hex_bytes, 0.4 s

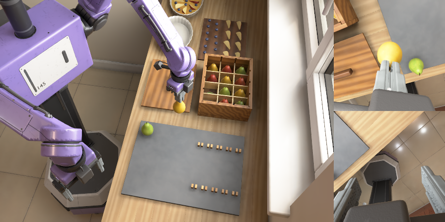R -221 806 325, 0 100 0, -66 0 -75, 94. L 39 993 727, 0 100 -1, -65 -1 -76, 3. Base. Camera 1205, -1 83 56, 100 1 0

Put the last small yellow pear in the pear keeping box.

80080080080080080000099A32588B7F880C4C0F08800800800
